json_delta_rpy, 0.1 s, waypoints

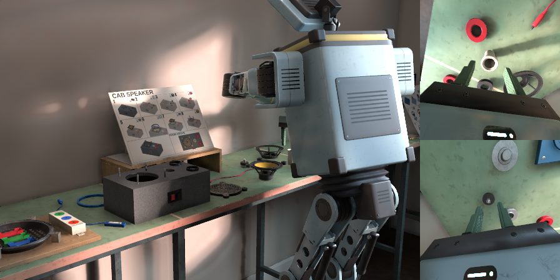R 584 -345 88, 0 0 -100, -93 -36 0, 33. L 391 -97 93, 1 0 -100, 82 57 1, 63. Base. Camera -1323 1177 576, 87 -44 -22, -46 -89 0

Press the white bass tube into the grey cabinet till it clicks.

{"right": {"position": {"x": 0.0, "y": -0.1, "z": 0.1}}, "left": {"position": {"x": -0.1, "y": 0.3, "z": -22.3}, "rotation": {"roll": 0.0, "pitch": 0.0, "yaw": 0.6}}, "base": {"forward": 0.3, "left": 0.2, "turn_left": 0.0}}
